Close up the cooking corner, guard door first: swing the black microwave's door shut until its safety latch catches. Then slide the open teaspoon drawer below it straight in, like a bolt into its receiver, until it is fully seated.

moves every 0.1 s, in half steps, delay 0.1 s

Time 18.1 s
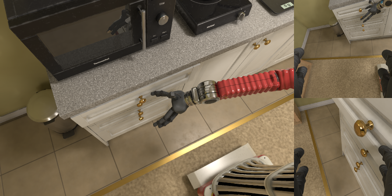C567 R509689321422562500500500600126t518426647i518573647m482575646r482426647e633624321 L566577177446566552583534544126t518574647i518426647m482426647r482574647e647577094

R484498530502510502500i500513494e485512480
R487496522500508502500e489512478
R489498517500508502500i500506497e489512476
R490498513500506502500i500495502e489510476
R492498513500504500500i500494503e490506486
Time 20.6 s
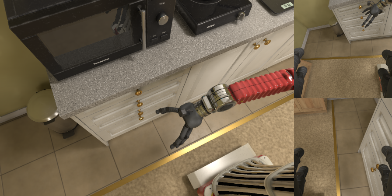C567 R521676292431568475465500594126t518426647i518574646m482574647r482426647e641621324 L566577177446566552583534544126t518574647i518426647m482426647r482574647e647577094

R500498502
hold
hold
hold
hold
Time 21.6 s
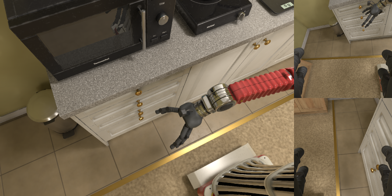C567 R521676292431568474465500594126t518426647i518574646m482574647r482426647e641621324 L566577177446566552583534544126t518574647i518426647m482426647r482574647e647577094

hold
hold
hold
hold
hold
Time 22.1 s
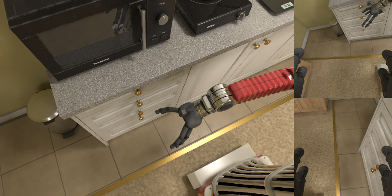C567 R521676292431568474465500594126t518426647i518574646m482574647r482426647e641621324 L566577177446566552583534544126t518574647i518426647m482426647r482574647e647577094

done
